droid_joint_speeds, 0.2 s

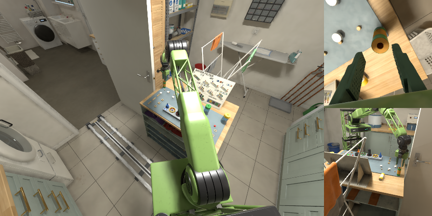R joints 0 67 61 0 53 66, 1102 0 963, -1 0 -100, 91 41 -1, 47. Torso joints 842. Base. Head -8 50. Camera 16 184 1759, 64 -9 -77, -14 -99 0

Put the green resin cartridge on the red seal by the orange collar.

[0.00, 0.03, -0.06, 0.00, 0.04, 0.00, 0.55, 0.000, 0.000, 0.000, 0.00, 0.00, 0.00]
